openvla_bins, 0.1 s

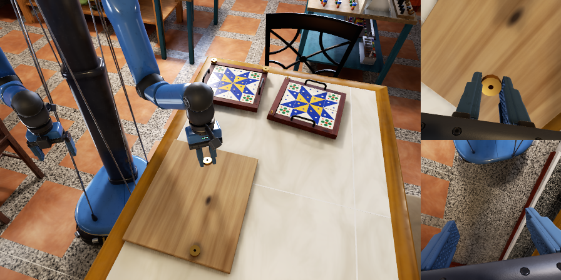R -518 46 992, 0 67 74, 98 -15 14, 94. L -10 60 884, 9 76 64, -97 21 -11, 27. Base. Camera 1793, 1 -67 -74

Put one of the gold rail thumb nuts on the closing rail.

128 128 128 128 128 128 255 140 118 138 128 122 120 46 128 128 128
